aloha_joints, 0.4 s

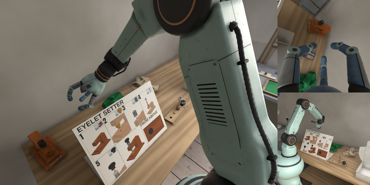R joints 10 23 107 66 48 -53, 560 75 1092, 38 61 -70, 92 -19 34, 44, tips 0 -30 147, 26 15 146, -26 15 146. Torso joints 317. Base. Camera 78 218 1503, 53 -56 -64, -72 -69 1
[0.166, 0.399, 1.865, 1.148, 0.831, -0.930, 0.31, 0.000, -0.030, 0.147, 0.026, 0.015, 0.146, -0.026, 0.015, 0.146, 0.317, 0.000, 0.000, 0.000]

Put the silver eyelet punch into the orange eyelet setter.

[0.320, 0.237, 1.945, 1.015, 0.836, -0.854, 0.31, 0.000, -0.030, 0.147, 0.025, 0.015, 0.147, -0.026, 0.015, 0.146, 0.317, 0.000, 0.000, 0.000]
